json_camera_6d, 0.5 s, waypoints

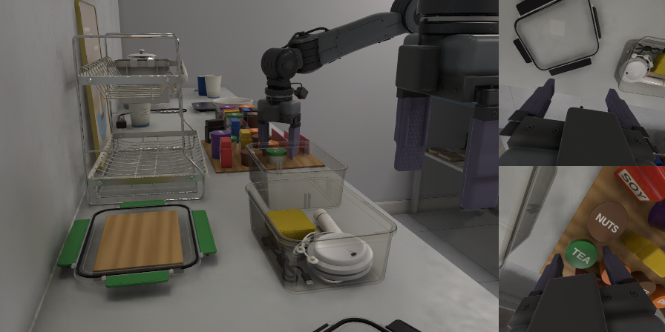R 72 -41 1119, 0 96 29, -84 -16 53, 72. L 175 7 414, 0 96 29, -21 -28 93, 94. Base. Camera 324, 0 -96 -29
{"right": {"position": [0.072, -0.041, 1.119], "rotation": [-0.550, 0.247, -0.798, -0.835, -0.161, 0.526], "gripper": 0.072}, "left": {"position": [0.175, 0.007, 0.414], "rotation": [-0.977, 0.061, -0.203, -0.212, -0.284, 0.935], "gripper": 0.094}, "base": [0.000, 0.000, 0.000]}

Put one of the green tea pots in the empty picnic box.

{"right": {"position": [0.071, -0.041, 1.119], "rotation": [-0.550, 0.249, -0.797, -0.835, -0.162, 0.526], "gripper": 0.048}, "left": {"position": [0.175, 0.007, 0.414], "rotation": [-0.977, 0.061, -0.203, -0.212, -0.284, 0.935], "gripper": 0.094}, "base": [0.000, 0.000, 0.000]}
